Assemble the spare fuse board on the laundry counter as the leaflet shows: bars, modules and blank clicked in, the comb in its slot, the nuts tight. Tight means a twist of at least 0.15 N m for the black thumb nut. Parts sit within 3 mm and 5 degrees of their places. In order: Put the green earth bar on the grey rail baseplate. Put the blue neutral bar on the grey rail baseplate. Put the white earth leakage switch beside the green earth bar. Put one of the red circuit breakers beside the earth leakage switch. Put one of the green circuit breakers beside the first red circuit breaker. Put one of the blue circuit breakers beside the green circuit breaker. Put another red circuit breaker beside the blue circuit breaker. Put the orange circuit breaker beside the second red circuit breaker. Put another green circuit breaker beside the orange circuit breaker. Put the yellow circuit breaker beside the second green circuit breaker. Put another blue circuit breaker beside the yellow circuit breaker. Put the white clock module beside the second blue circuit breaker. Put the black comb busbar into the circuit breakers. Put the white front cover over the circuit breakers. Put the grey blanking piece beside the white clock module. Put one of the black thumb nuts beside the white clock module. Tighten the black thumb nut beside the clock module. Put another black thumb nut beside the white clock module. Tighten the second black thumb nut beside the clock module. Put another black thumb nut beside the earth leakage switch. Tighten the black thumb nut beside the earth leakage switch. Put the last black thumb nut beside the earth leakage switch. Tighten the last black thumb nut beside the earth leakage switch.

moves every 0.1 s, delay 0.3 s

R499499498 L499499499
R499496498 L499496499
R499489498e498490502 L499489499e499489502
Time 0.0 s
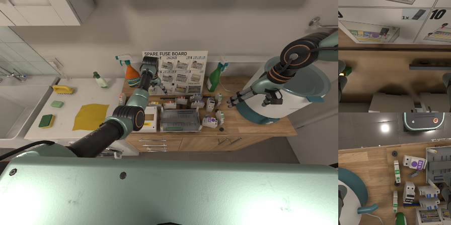C561 R585596319500600500400500503126t500425646i512574647m488574647e608484263 L477650378500600500600500497126t500575645i512426647m488426647e462593300

R499481499e498481502 L499480498e500481501
R499475498e498476502 L499475498e500476501
R499474498e498476501 L499474498e500476502
R499475498e498477501 L499475499e499476502
R499481499e498480504 L499481499e499477502
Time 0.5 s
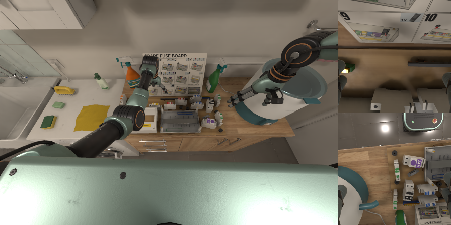C561 R585595319500600500400500503126t500425646i512574647m488574647e607485263 L477650378500600500600500497126t500575645i512426647m488426647e462594300

R499490499e499486507 L499490499e499483502
hold
hold
hold
hold
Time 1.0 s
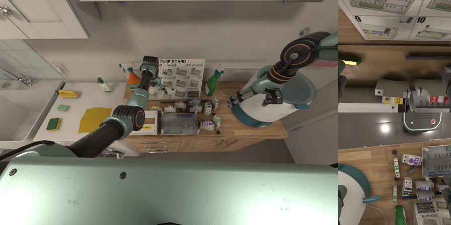C561 R585596319500600500400500503126t500425646i512574647m488574647e607484263 L477650379500600500600500497126t500575645i512426647m488426647e462594300

L493493492502505499500
L487488485503510497500
L480485478505516496500
L476482473506520496500
L474481470507522496500
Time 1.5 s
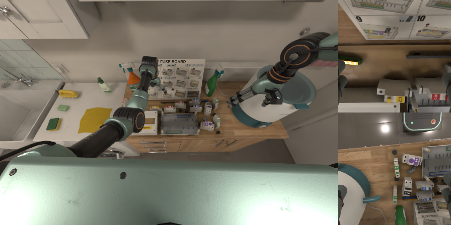C561 R585596319500600500400500503126t500425646i512574647m488574647e607484263 L476649377501600501600499493126t500575645i512426647m488426647e462595298

L470480467509525495500
L466479463511529495500
L462477459512531496500
L463477461513530498500
L464478462514529498500
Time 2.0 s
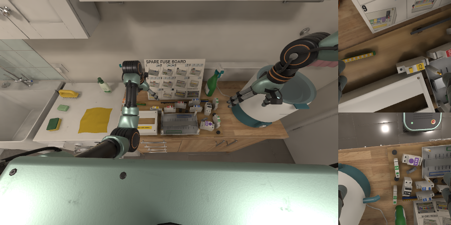C561 R585596319500600500400500503126t500425646i512574647m488574647e607484263 L463639363512598513589495455126t500575645i512426647m488426647e455610283

L468480465512526499500
L474483471510521499500
L479485476509518500500
L481486479509516500500
L482486480509515500500
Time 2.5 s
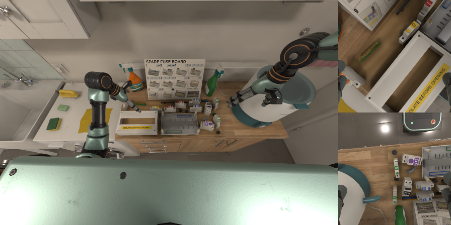C561 R585596319500600500400500503126t500425646i512574647m488574647e608484264 L446628344524593527556509417126t500575645i512426647m488426647e426618265

L483486482508513500500
L487488484506510500500
L493492490503506499500
L498497496501502499500
hold
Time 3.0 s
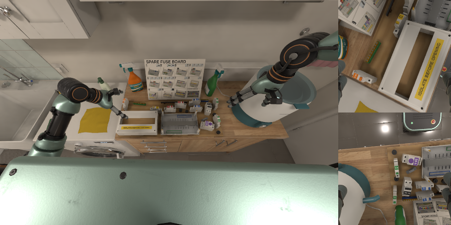C561 R585596319500600500400500503126t500425646i512574647m488574647e608484264 L437621334532589533532523408126t500575645i512426647m488426647e389603250

hold
hold
R499499498500500501500
R495500498501500503500
R490501499501501506500
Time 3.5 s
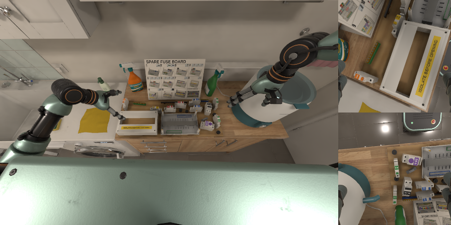C561 R585596319500600500400500503126t500425646i512574647m488574647e607484264 L436620333533588534529525407126t500575645i512426647m488426647e379593247

R485502500502502510500
R481503501503502514500
R477502502504502517500
R473500504504504519500
R470497507505505522500
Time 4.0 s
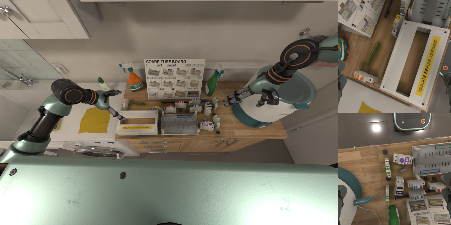C561 R580597320489599502401489504126t500425646i512574647m488574647e610485264 L436620333533588534529525407126t500575645i512426647m488426647e379593248

R469494510507507523500
R470491513509509524500
R472487516509511525500
R477484519510512526500
R484483522510515525500
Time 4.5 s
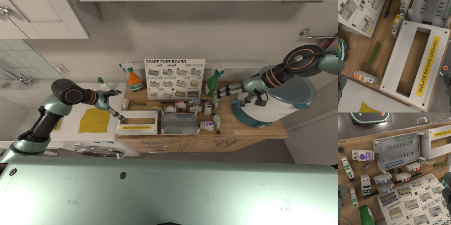C561 R564596324455588514412453510126t500425646i512574647m488574647e620494261 L436620333533588534529525407126t500575645i512426647m488426647e379593247

R490483524509518524500
R497484525508520523500
R505487525507522521500
R512492522504524519500
R517498519501525517500
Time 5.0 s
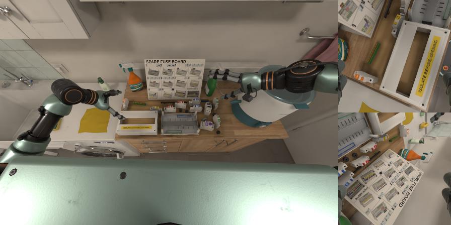C561 R554587337430557543445419518126t500425646i512574647m488574647e632511255 L436620333533588534529525407126t500575645i512426647m488426647e379593248

R520506515497524515500
R520514509493522514500e506545483
R518521503490520512500e503549481
R516530497486520512500e500554479
R512534492483519514500e496555479
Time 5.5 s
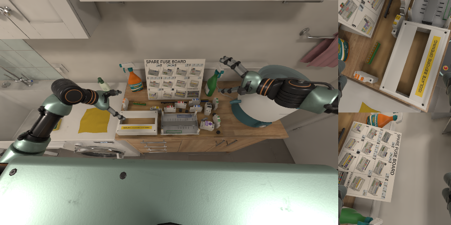C561 R563586349442535573486407533126t500425646i512574647m488574647e640538245 L436620333533588534529525407126t500575645i512426647m488426647e379593248

R507526492481518517500e493547483
R503518493480519520500e490540487
R499515493480518522500e489538490
R496514492481516521500e488536491
R493513491482514519500
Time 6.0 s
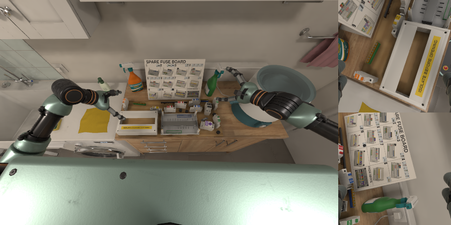C561 R569600348456543579521420556126t500425646i512574647m488574647e639559237 L436620333533588534529525407126t500575645i512426647m488426647e379593248

R491511489484512518500
R489509488485510517500
R489507489486508514500
R488506490488506512500
R489505492490504510500
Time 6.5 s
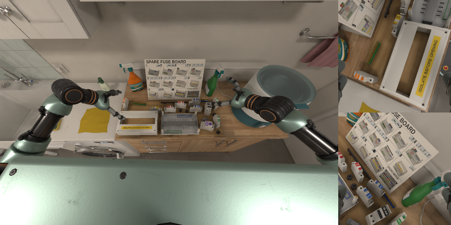C561 R566607343459553574561455565126t500425646i512574647m488574647e633578233 L436620333533588534529525407126t500575645i512426647m488426647e379593248

R491503493492503508500
R494502494494503506500
R496501495496502504500
hold
hold
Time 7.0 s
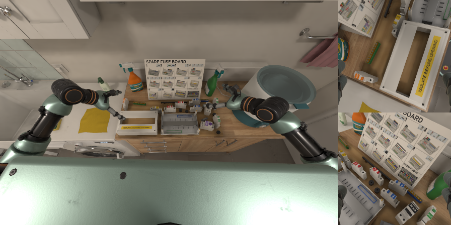C561 R560610339455558568573481565126t500425646i512574647m488574647e627588232 L436620333533588534529525407126t500575645i512426647m488426647e379593248

hold
hold
hold
R500498498
hold
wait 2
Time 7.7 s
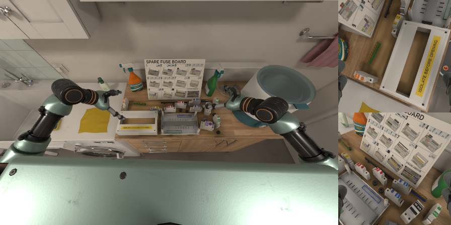C561 R560611339454559567575484565126t500425646i512574647m488574647e626590232 L436620333533588534529525407126t500575645i512426647m488426647e379593248

R500506502498500498500t500508500i500492500m500492500
R500514505496499496500t500512500i500488500m500488500
R498521510494499494500t500511500i500489500m500489500
R497526514492498492500t500508499i500490499m500490499
R495530517490498490500t500507500i500489500m500489500
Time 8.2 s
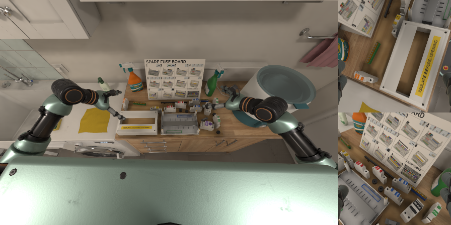C561 R559612339455561566574484565122t500430646i512569647m488569647e624592232 L436620333533588534529525407126t500575645i512426647m488426647e379593248

R495533520488497488500t500506500i500489500m500489500
R495537522486497486500t500506500i500488500m500488500
R494540524484497485500t500507500i500489500m500489500
R493542525483497485500t500508500i500489500m500489500
R494540523485496487500t500508500i500488500m500488500
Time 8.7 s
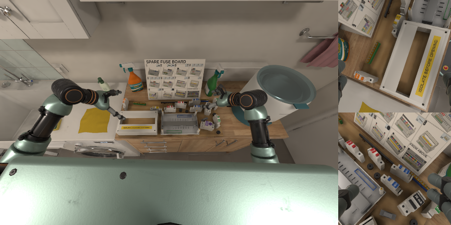C561 R558628348464577552569484571091t500443646i512551647m488551647e594616244 L436620333533588534529525408126t500575645i512426647m488426647e379594248

R495539521486496488500t500509500i500488500m500488500
R498530514490498491500t500509500i500488500m500488500
R499519508494499494500t500509500i500488500m500488500
R501508502t500511500i500487500m500487500
Rt500512500i500494500m500494500
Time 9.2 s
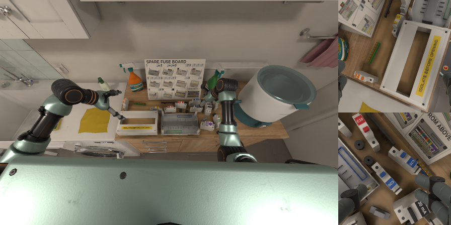C561 R555650359481595526560490579061t500455646i512533647m488533647e566618266 L436620333533588534529525407126t500575645i512426647m488426647e379593247

Rt500512500i500495500m500495500
R501500499t500513500
Rt500505498i500494498m500494498
Rt500503500i500499500m500499500 B500501502
Rt500505499i500496499m500496499 B501507512
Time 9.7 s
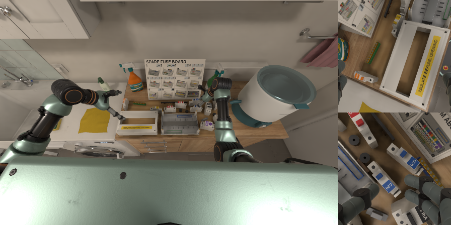C561 R555653361484596523559490580032t500472646i512521647m488521647e562617270 L436620333533588534529525407126t500575645i512426647m488426647e379593247

Rt500514496i500491497m500491497 B501516527
Rt500501500i500501500m500501500 B501527543
Rt500498501 B501535556
R493497499t500495502i500506502m500506502 B502541564
B501545572
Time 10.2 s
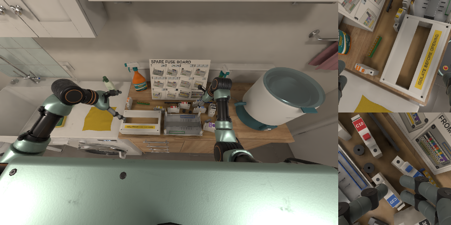C561 R554654361484596523560491580011t500485643i512513645m488513645e561617269 L435620333533588534529525408126t500575645i512426647m488426647e378593249

B501546575
B501544573
B501539565
B501534557
B501527544
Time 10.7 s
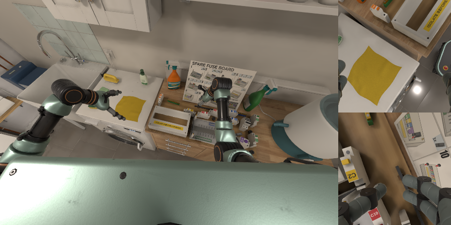C561 R556654360485596523559490580021t500480645i512519647m488519647e566617267 L437621332534588534529524407126t500575645i512426647m488426647e382593249

B501517529
hold
hold
hold
hold
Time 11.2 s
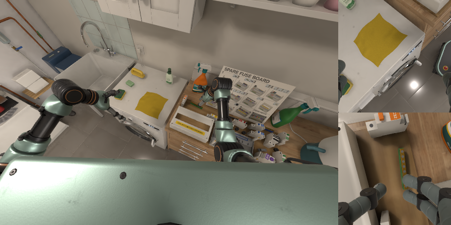C561 R557653361485596523559490580022t500480645i512519647m488519647e565617269 L437621333534588534529525407126t500575645i512426647m488426647e382593248

hold
hold
hold
hold
hold
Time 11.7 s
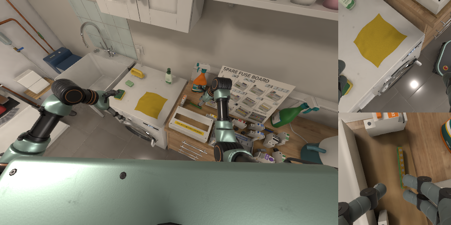C561 R555654361484596523559491580022t500480645i512519647m488519647e561617270 L436620333533588534529525407126t500575645i512426647m488426647e378593247

hold
R500504503497499498500
R497509509494498495500
R494514517491497493500
R493518521488496491500
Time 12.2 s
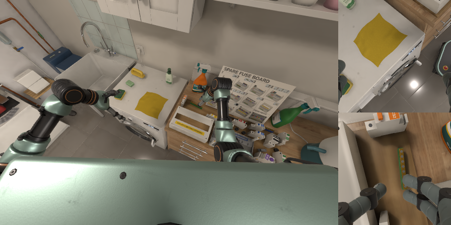C561 R555654361485596523559491580022t500480645i512519647m488519647e562617270 L436620333533588534529525407126t500575645i512426647m488426647e379593247

R493518520488496491500
R496514515491497493500
R498509507494498495500
hold
R500499499
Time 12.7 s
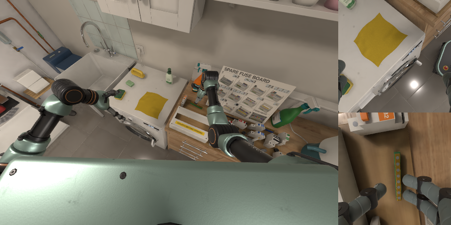C561 R553663370497600504554499584022t500480645i512519647m488519647e556607286 L436621333533588534529525407126t500575645i512426647m488426647e379593247

hold
R501499499
R503502498
R506508498500502500500
R507516497
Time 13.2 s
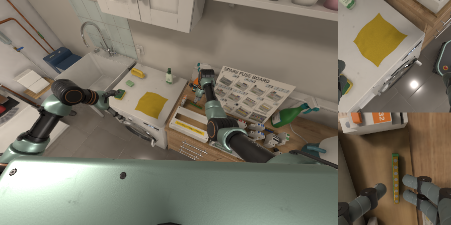C561 R552664371500600500553500585022t500480645i512519647m488519647e555602292 L436620333533588534529525407126t500575645i512426647m488426647e379593247

R506525497501502501500
R505526497
R503520497500501500500
R501510499
hold
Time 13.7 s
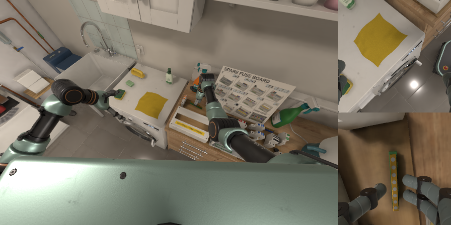C561 R554672370500600500555500584022t500480645i512519647m488519647e556603291 L436620333533588534529525407126t500575645i512426647m488426647e379593247

hold
hold
hold
Rt500504500i500495500m500495500
hold
Rt500504500i500495500m500495500
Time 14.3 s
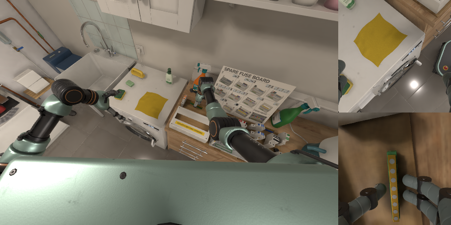C561 R555676370500600500555500583022t500480645i512519647m488519647e557602292 L436620333533588534529525407126t500575645i512426647m488426647e379593247

Rt500504500i500495500m500495500
Rt500504500i500495500m500495500
Rt500504500i500495500m500495500
Rt500505498i500495498m500495498
Rt500518491i500486493m500486493
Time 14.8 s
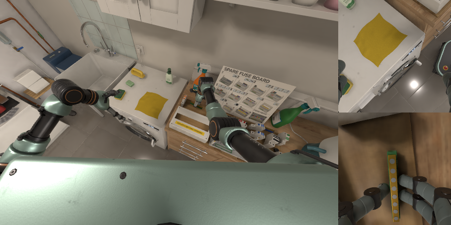C561 R555676370500600500555500583011t500485645i512513647m488513647e557602292 L436620333533588534529525407126t500575645i512426647m488426647e379593247

Rt500528483i500478488m500478488
Rt500530481i500476487m500476487
R502494497t500530481i500476487m500476487
R503485495t500529482
R505475488501499500500
R509467478
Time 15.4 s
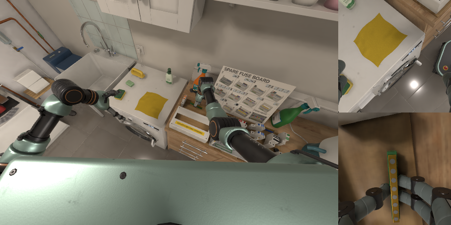C561 R555676370500600500555500583006t500488644i512510646m488511646e557602292 L436620333533588534529525407126t500575645i512426647m488426647e379593247

R512463471500499500500
R515463464500499500500
R519467456500498499500
R522471448501498499500
R524481442502497499500
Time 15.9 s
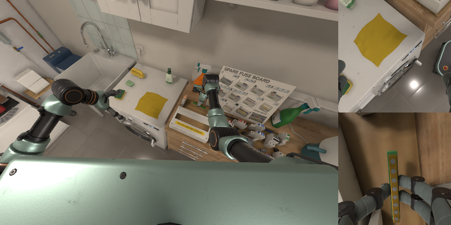C561 R558663363500600501554499584005t500488644i512511646m488511646e557610282 L436620333533588534529525407126t500575645i512426647m488426647e379593247

R527491435502497499500
R529498431501497499500
R530501431500497499500
R529505432
R528512433499497500500
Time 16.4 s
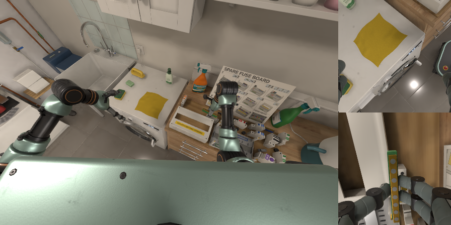C561 R569651336502600505551495586005t500488644i512511646m488511646e567621258 L436620333533588534529525407126t500575645i512426647m488426647e379593247

R526527435499497500500
R522538443500498500500
R516536458501498500500
R510526474
R505514488
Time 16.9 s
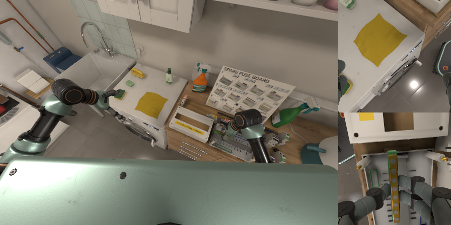C561 R583657302503600506546493589005t500488644i512511646m488511646e599612222 L436620333533588534529525407126t500575645i512426647m488426647e379593248

hold
hold
hold
R501502499
R501506499499500500500
